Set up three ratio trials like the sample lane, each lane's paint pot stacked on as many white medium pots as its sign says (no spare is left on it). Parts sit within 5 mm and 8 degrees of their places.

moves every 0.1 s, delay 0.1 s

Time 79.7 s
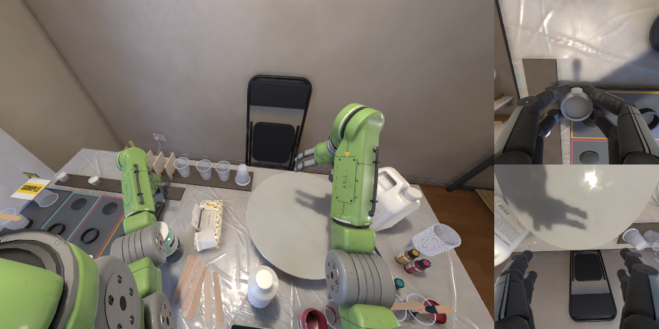C549 R560620353503594534401498514126t518426647i518574647m482574647r482426647e554605268 L402676350500600501485501401016t518516645i518484645m482484645r482516646e437618278

L476495447
L475495447
L475496447
L475496447
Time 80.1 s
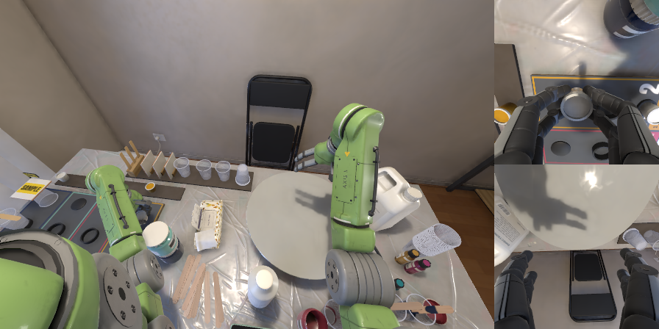C549 R560620353503594534401498514126t518426647i518574647m482574647r482426647e554605268 L392674328500600501485501401016t518516645i518484645m482484645r482516646e439620265

L476495447
L476495447e505505482
L476497447
L478500452
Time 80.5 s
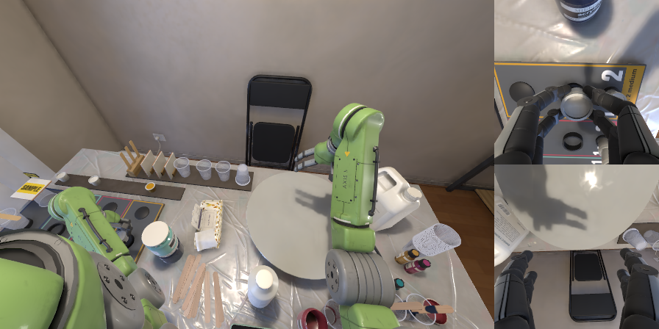C549 R561619353503594534401498514126t518426647i518574647m482574647r482426647e554605269 L382672307500600501485501401016t518516645i518484645m482484645r482516646e441621257

L481503459
L488508473
L494511487
L498508495
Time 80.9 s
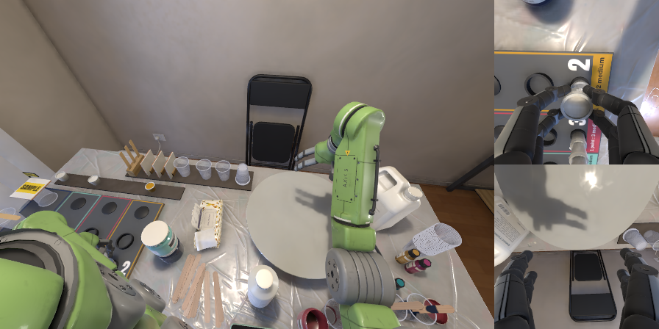C549 R561619353503594534401498514126t518426647i518574647m482574647r482426647e554605269 L376674294500600501485501401016t518516645i518484645m482484645r482516646e442622255

hold
hold
hold
L501503499
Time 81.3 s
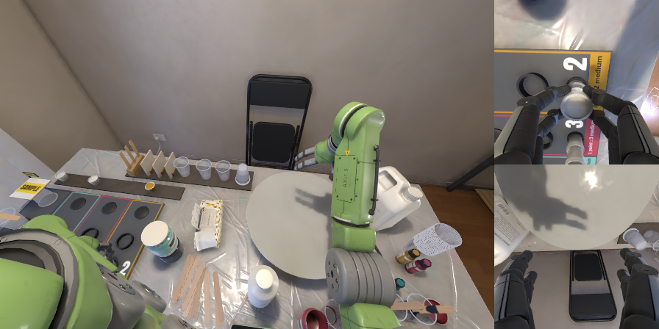C549 R561619353503594534401498514126t518426647i518574647m482574647r482426647e554605269 L375676292500600500485500401016t518516645i518484645m482484645r482516646e442623255

L501507499
L500508499
L500506500
hold
